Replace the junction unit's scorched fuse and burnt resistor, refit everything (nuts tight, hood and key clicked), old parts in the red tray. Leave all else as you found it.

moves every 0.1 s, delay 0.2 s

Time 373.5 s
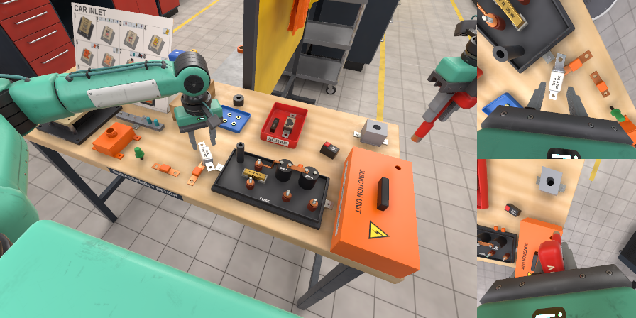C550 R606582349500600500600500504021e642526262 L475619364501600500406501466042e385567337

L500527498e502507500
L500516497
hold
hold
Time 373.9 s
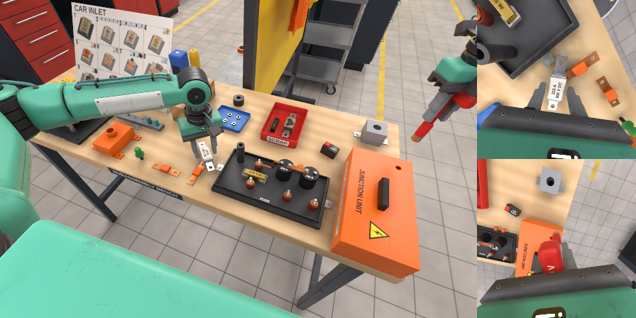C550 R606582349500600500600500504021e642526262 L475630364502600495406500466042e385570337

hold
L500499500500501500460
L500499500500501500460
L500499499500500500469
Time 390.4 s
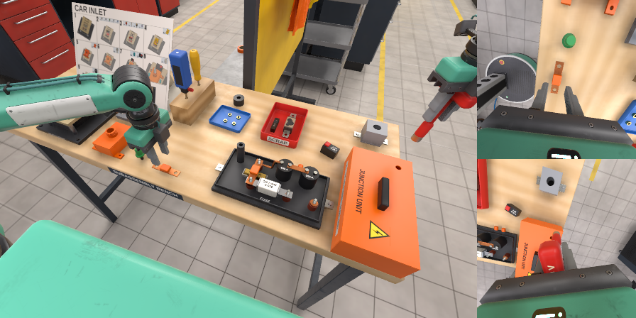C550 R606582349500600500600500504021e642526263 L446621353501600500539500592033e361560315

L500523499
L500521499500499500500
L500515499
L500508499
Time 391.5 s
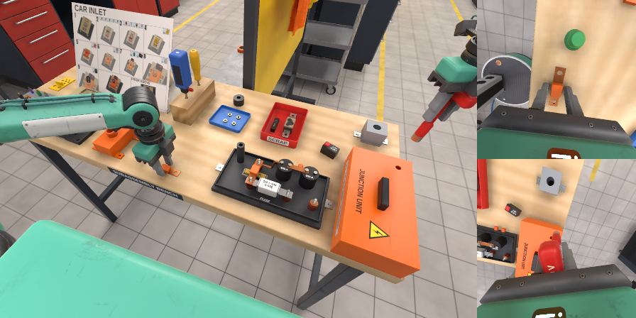C550 R606582349500600500600500504021e642526263 L446633354500600500538500593033e361564316

hold
hold
L500499499500500500467
hold
hold
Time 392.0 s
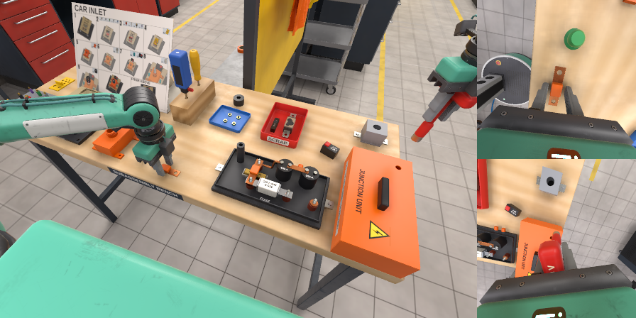C550 R606582349500600500600500504021e642526263 L446633354500600500538500593032e361564316

hold
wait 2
L500487498
L502474498
L513461494e506490509
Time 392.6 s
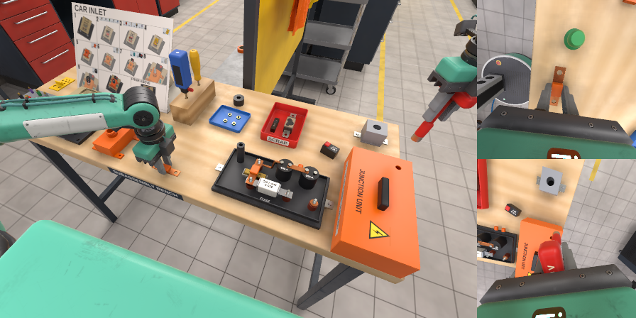C550 R606582349500600500600500504021e642526263 L446633353500600500538500593021e361564316

L526457489e516491520
L543466483e529497533
L556479479e539501542
L561486477500501500500
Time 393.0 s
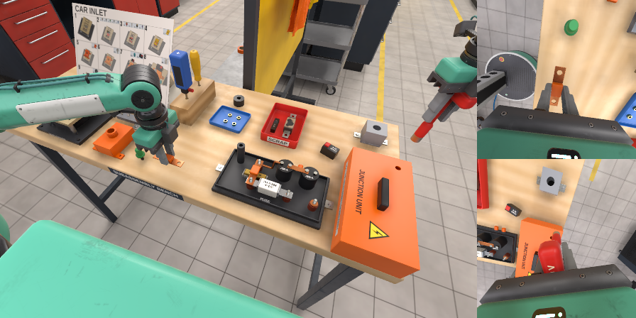C550 R607582350500600500600500504021e642526263 L453617351501600500538500593021e364561319

L562487476
L562489475
L562492475
L562496475e568502532
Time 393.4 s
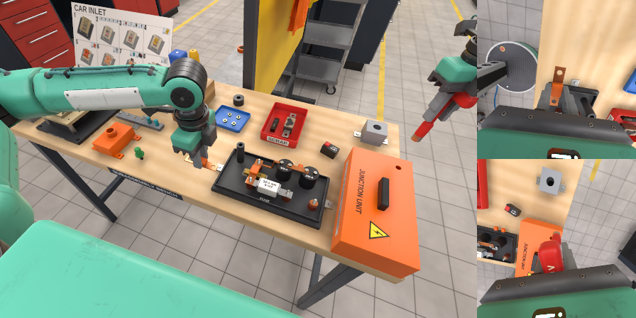C550 R606582349500600500600500504021e642526262 L479611341500600500538500592021e383561337

L562500475e570500527
L562504476
L562506476
L560506476
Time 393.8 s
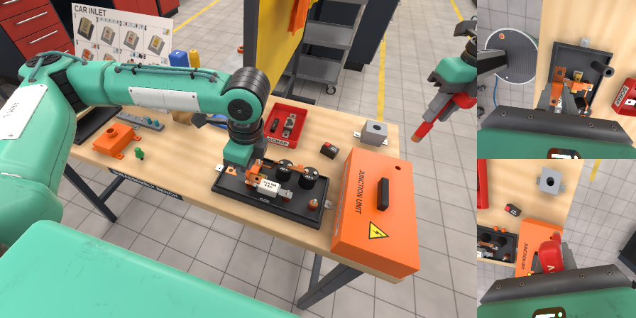C550 R606581349500600500600500504021e642525263 L505610331500600500538500592021e411561351

L556507477
L544505483
L529503488
L513501494501500499500
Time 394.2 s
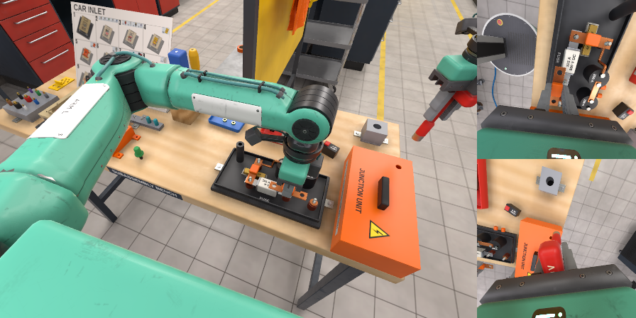C550 R606581349500600500600500504021e641526262 L530613321500600499538501592021e441564355

hold
hold
hold
hold
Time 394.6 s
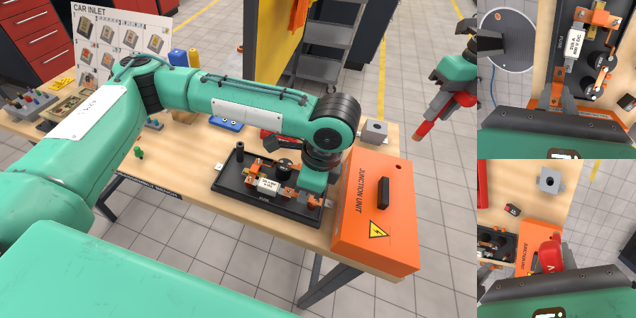C550 R606581349500600500600500504021e641526262 L536613319501600500538500592021e450565354

hold
L498499500
hold
L498499500
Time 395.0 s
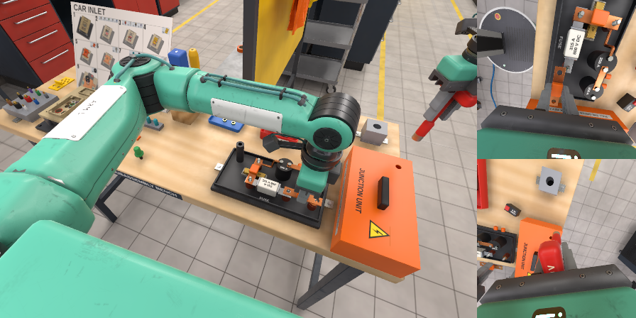C550 R606581349500600500600500504021e641526262 L535613319501600500538500592021e450565354

hold
hold
L501504505
L503509511
L503511511
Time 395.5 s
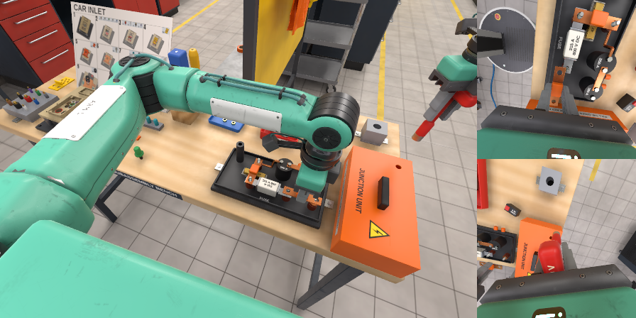C550 R606581349500600500600500504021e641526262 L535613319501600500538500592021e449565354

L502511508
L501510503
L500507500
L499503499
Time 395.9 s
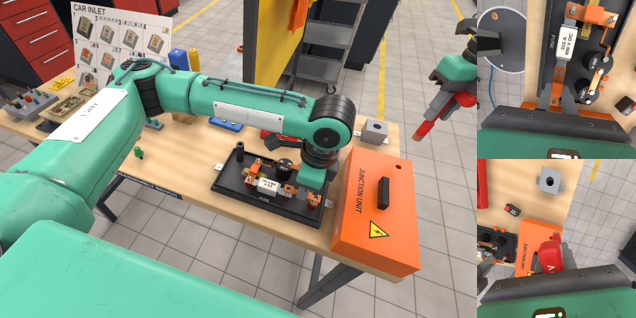C550 R606581349500600500600500504021e641526262 L537618324500600500538500592021e449567354

hold
hold
hold
L499504499
L499509499
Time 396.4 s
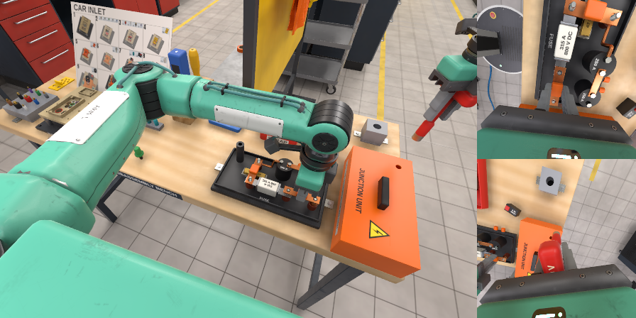C550 R606581349500600500600500504021e641526262 L537620324501600500538500592021e449568354

L498507499
L498502499500500500512
hold
hold
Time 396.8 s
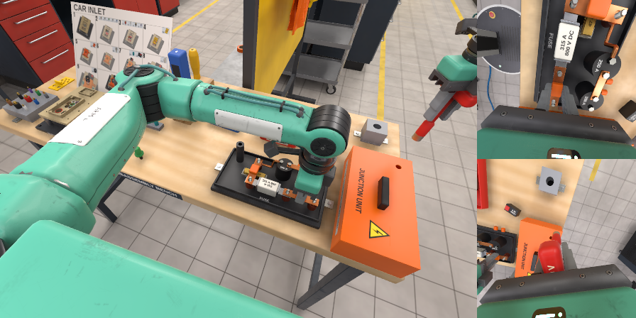C550 R606581349500600500600500504021e641526262 L537623324501600500538500592021e449570354

hold
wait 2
L499489499
L498478501
L495468509500496500500e493480503
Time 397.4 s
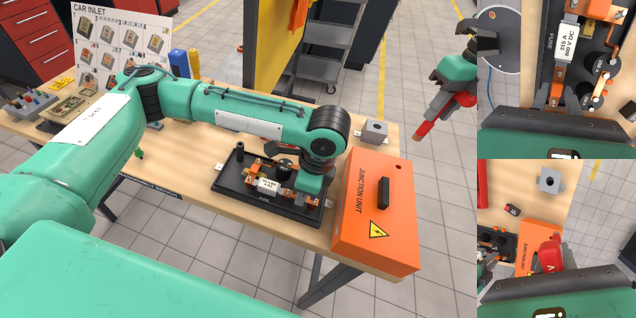C550 R606581349500600500600500504021e641526262 L537623324500600500538500592033e449570354

L490465520500490500487
L482474536500482500500
L476487548500476500500
L473495554500473500500
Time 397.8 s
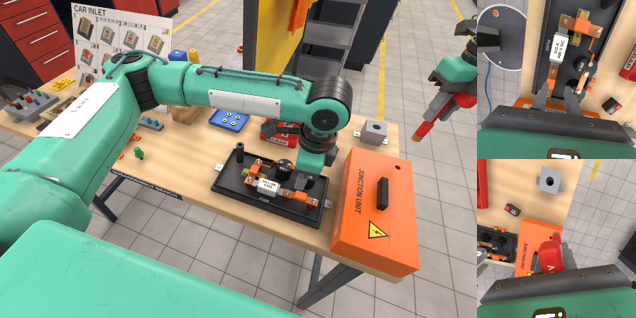C550 R606582349500600501600500504021e641526263 L535611330500600500529500596021e446563355

L474496554500472500500
L475497553500472500500
L475499553500473500500
L474502554500473500500e479500497
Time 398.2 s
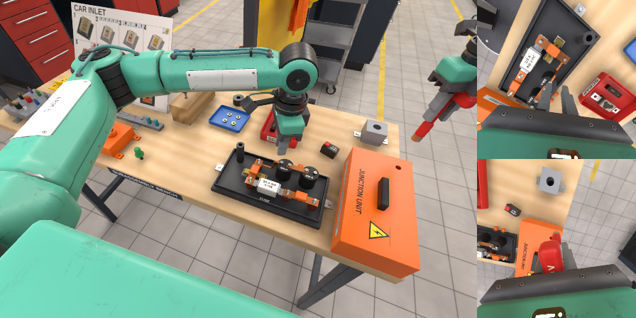C550 R606582349500600500600500504021e641526262 L524608353500600500490500599020e433561355

L474505554501472500500e485498498
L474509553501472500500
L475512553501473500500
L475512553501473500500
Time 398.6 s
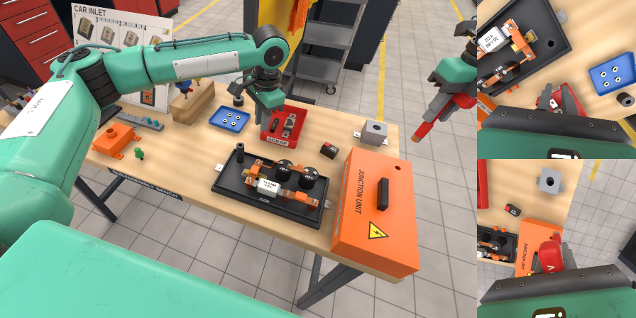C550 R606582349500600500600500504021e642525262 L514610376500600500451501587020e424561354

L476513552501473500500
L477513549500474500500
L480513544500476500500
L487515528501482500500
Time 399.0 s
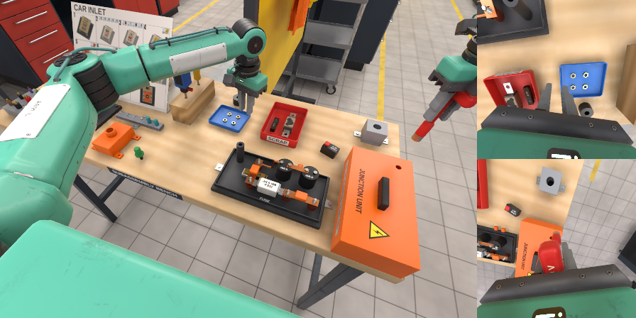C550 R606581349500600500600500504021e641526262 L504616399500600499421501561020e422563353

L494515512502488500500e505506500
L499509502501494500500e504502500
L500502499
hold
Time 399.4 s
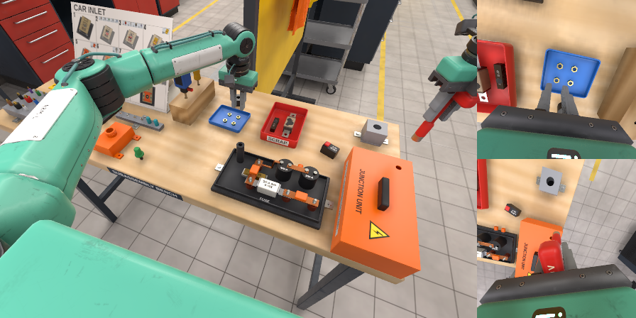C550 R606582349500600500600500504021e641526262 L499622409500600500409501541020e423566353

hold
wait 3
L500498498
hold
hold
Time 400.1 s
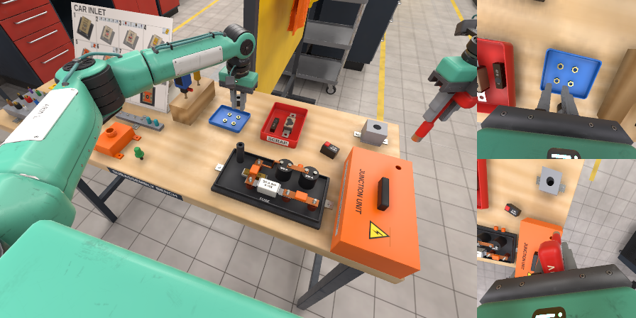C550 R606582349500600500600500504021e641526262 L499623409500600500409501540020e424566353

hold
L499509499
L499519499
L499523499
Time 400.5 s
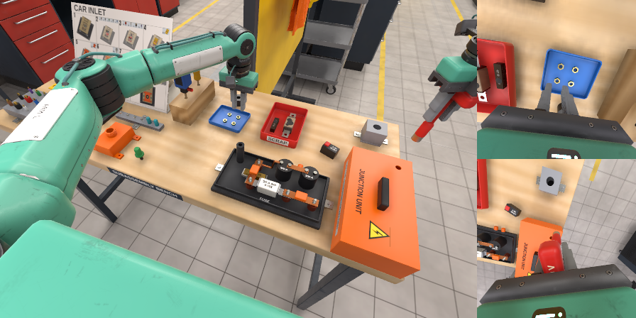C550 R606582349500600500600500504021e641526262 L499623409500600500409501541020e424566353

L499520499
L499512499
hold
hold
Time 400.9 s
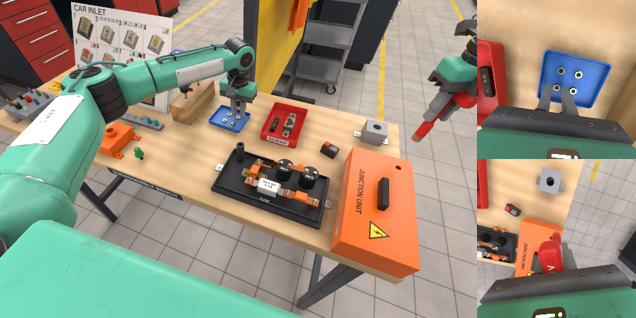C550 R606582349500600500600500504021e641526262 L499632409500600499409501541020e424570353

hold
L500499499501500500480
hold
hold
hold
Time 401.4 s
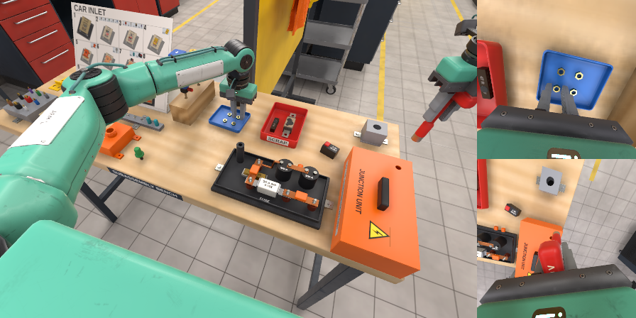C550 R606582349500600500600500504021e641526262 L499632409500600500409500541012e424571352

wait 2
L499488498
L500475497500499500500
L504461490500496500500e500483502
L509457479500492500500e499481502
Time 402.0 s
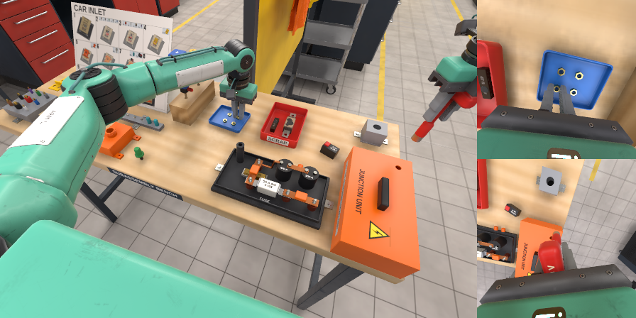C550 R606582349500600500600500504021e641526262 L499629409500600501409500540012e423569353

L518464463500485500500e499487501
L525478450499480500500e503495501
L529485444499478500500
L529485444499478500500
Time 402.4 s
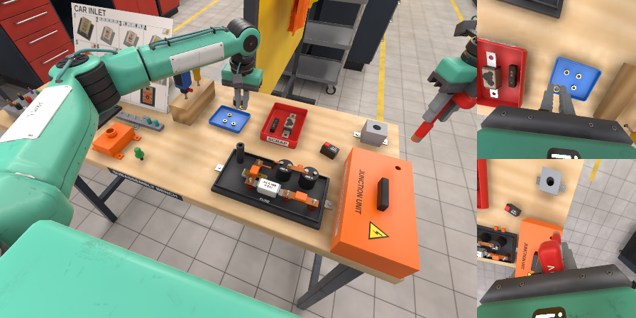C550 R606582349500600500600500504021e642526262 L503615401501600501404500529012e422564353

L529487444499477500500
L529489443500477500500
L529492442500477500500e523500503
L529495443500477500500e526500503
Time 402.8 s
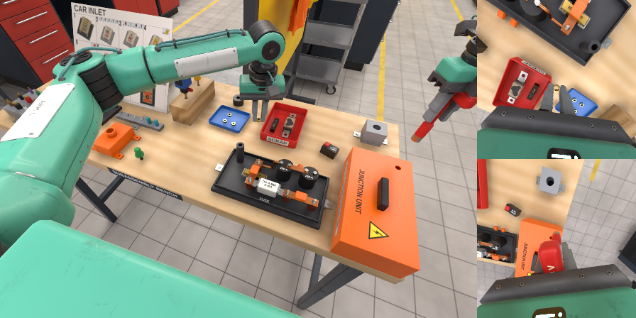C550 R606582349500600500600500504021e641526262 L515609378500600500400500497012e425563354

L529498443499477500500
L529502442499478499500
L529504443500478499500
L529504443500477500500
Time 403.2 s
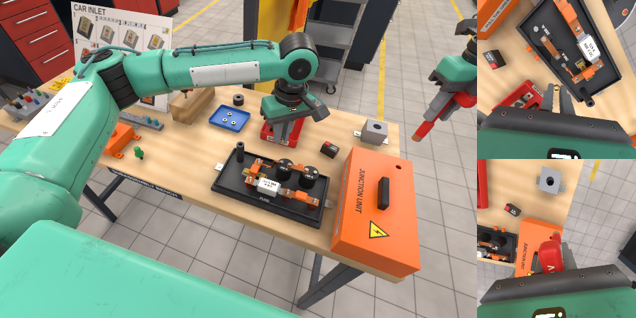C550 R606581349500600500600500504021e641526262 L528607354500600500407500464012e435563355

L528504445500478500500
L525505450500480500500
L516510466500484499500
L507513483500488499500
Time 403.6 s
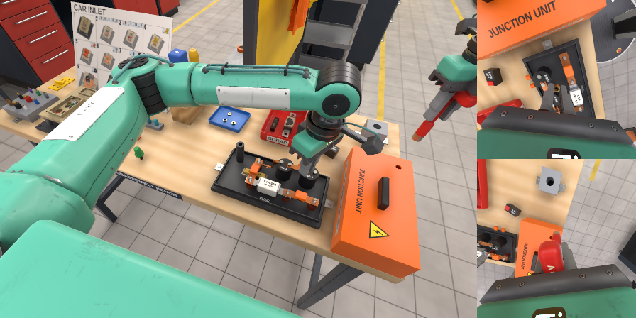C550 R606581349500600500600500504021e641526262 L540609330500600501423500436012e452566354

L501509495
L499503498499498500500
hold
hold
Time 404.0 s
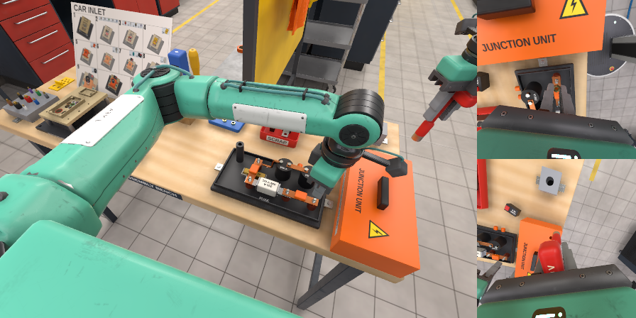C550 R606581349500600500600500504021e641526262 L545613320500600500436500423012e459570352

L498506500
L498512500e496503500
L498513500e498505499
L499509499e499505499
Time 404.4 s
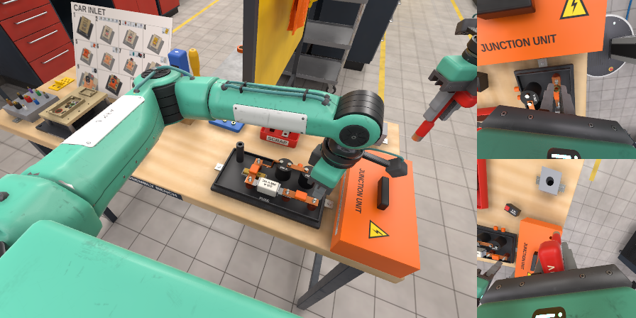C550 R606581349500600500600500504021e641526262 L545614320500600500436500423012e458571352

L498508499
L499506499
hold
L499501499
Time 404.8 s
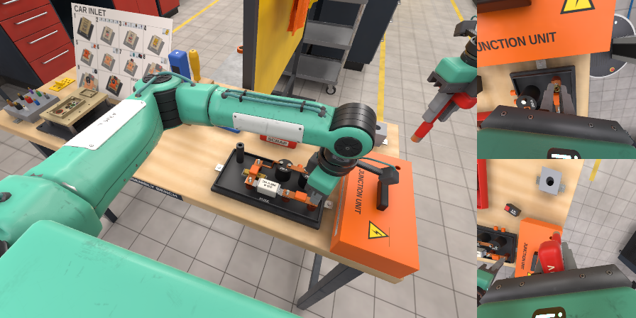C550 R606582349500600500600500504021e641526262 L545620320500600500436500423012e458573352

hold
hold
L499497499
L498495500
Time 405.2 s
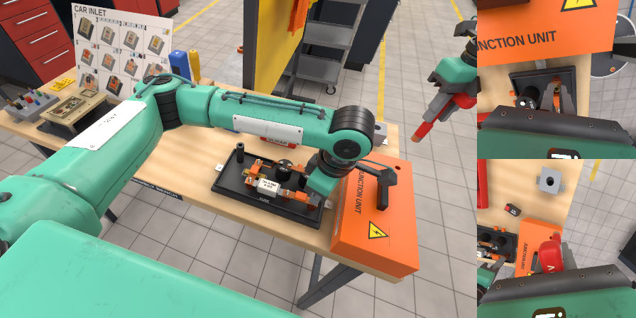C550 R606582349500600500600500504021e641526262 L545621321500600500436500423012e458574352

L498497500
L498501499
L499502499
hold
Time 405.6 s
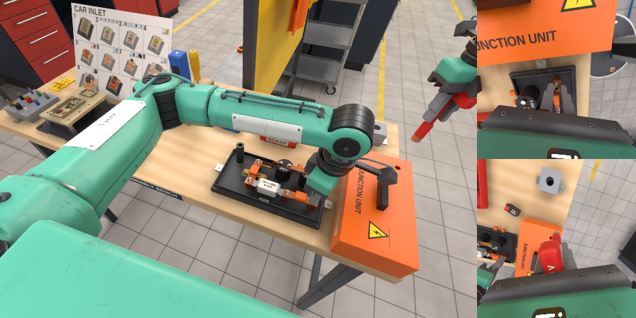C550 R606582349500600500600500504021e641526262 L545620321500600500436500423012e457573352

hold
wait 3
L497500500
hold
hold
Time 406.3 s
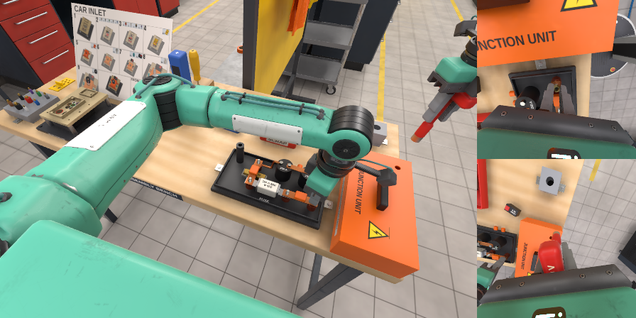C550 R606582349500600500600500504021e641526262 L545621321500600500436500423012e458574352

hold
L499501499500506500500
L498503499500515500500
L498502499500532500500
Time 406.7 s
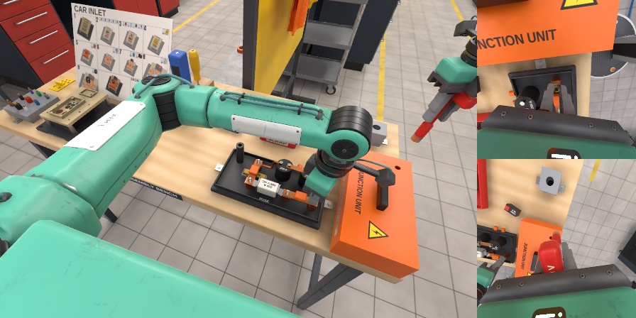C550 R606582349500600500600500504021e641526262 L544621321500600500436500423012e457574352

L498500500500549500500e499492502
L498500499500558500500
L498500499500559500500
L497500499500559500500e500491501
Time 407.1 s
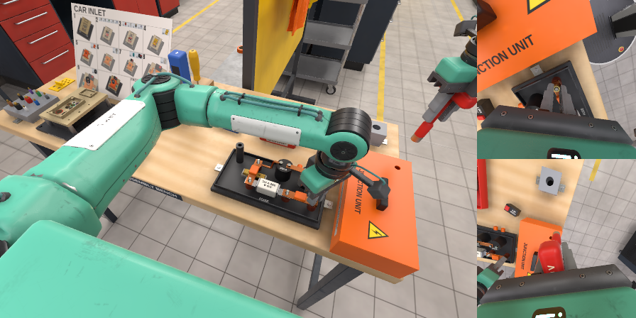C550 R606582349500600500600500504021e641526262 L544622321501600500409500458012e457572352

L497500499500560500500
L497500499500560501500
L497500499500560501500
L497500499500560500500e500492501
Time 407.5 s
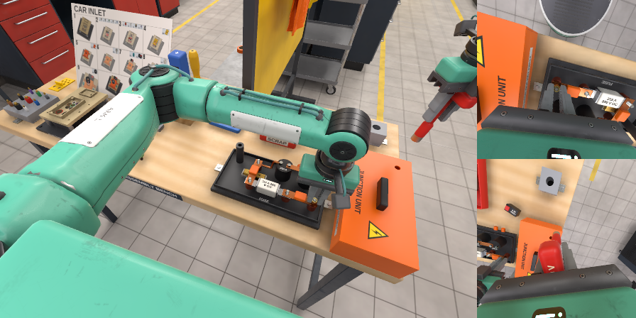C550 R606582349500600500600500504021e641526262 L545622321501600500409501542012e457569353

L497500499500560500500
L497500500501559500500
L497500500501559501500
L496500500500560501500e500492501
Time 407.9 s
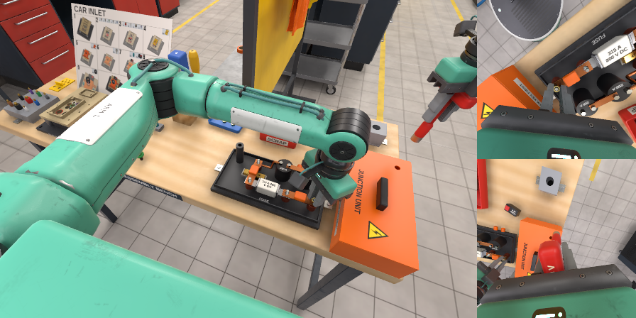C550 R606582349500600500600500504021e641526263 L545622321501600499473501596012e457566353

L496500500500560501500
L496500500501560501500
L497500500501559501500
L497500500501559500500
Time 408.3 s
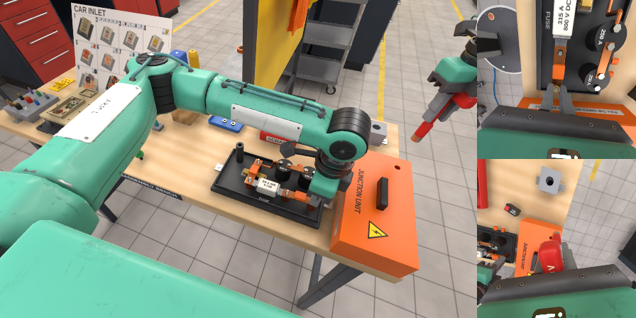C550 R606582349500600500600500504021e641526263 L545622321501600499556500583012e457563354

L497500501500560500500e501495500
L497500501500560501500
L497500501501560501500
L497500501501559500500e501495500
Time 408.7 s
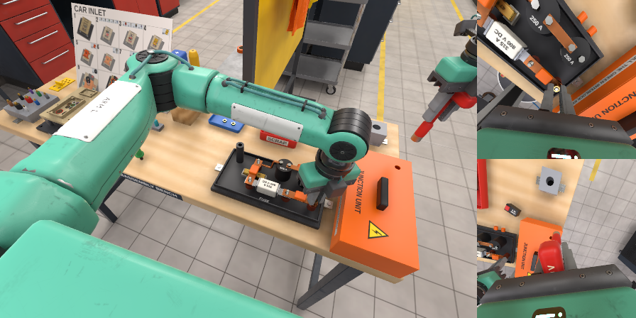C550 R606582349500600500600500504021e641526263 L545622321501600499599499511012e457561354

L497500501500559500500
L497500501500560500500
L498500500501560500500e501496500
L498500500501560500500
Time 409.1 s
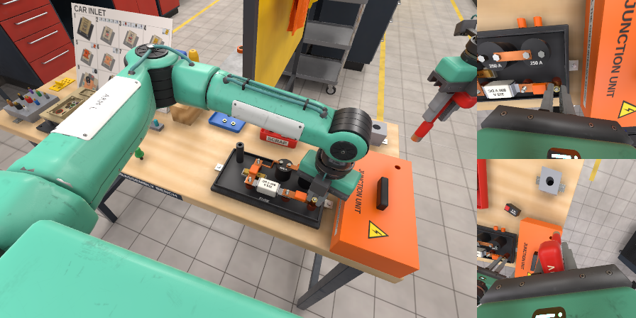C550 R606582349500600500600500504021e641526263 L545622321500600499573499431012e458559354

L498500500500556500500
L498500500500535500500
L498500500500513500500
hold
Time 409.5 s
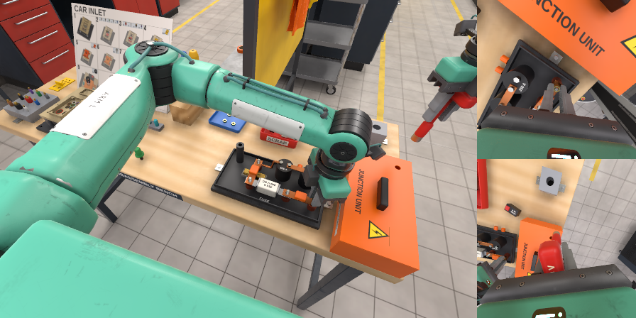C550 R606582349500600500600500504021e641526263 L545622321501600500496500400012e458558354

hold
L498500500500500500510
L498500500500500500506
hold
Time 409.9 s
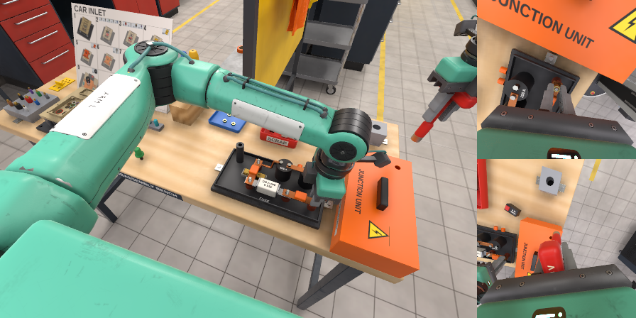C550 R606582349500600500600500504021e641526263 L545622321501600500484500401014e458558354

hold
hold
hold
L498488499
L497478502500497500500e498486501
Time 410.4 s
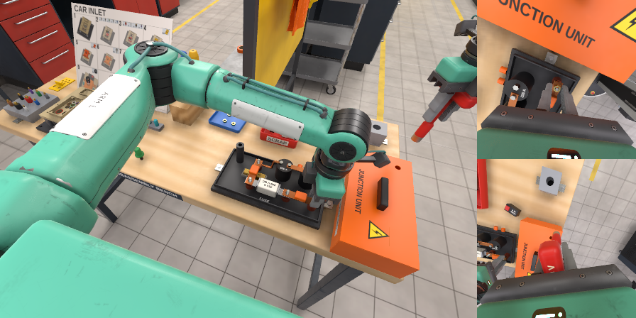C550 R606582349500600500600500504021e641526262 L544622321500600500484500401018e458558354

L490474514500483500500
L482477528500468500500
L474484541500455500500
L470490548500448500500e463493502
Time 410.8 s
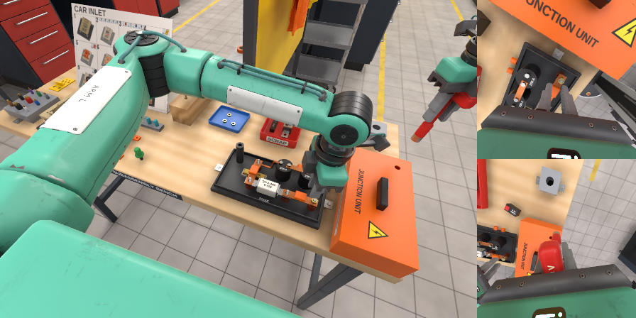C550 R606582349500600501600500504021e641526263 L542614325500600500500500400018e455554354

L469494550500445500500
L470494549500444500500
L470495549500444500500
L469496549501444501500e473499498
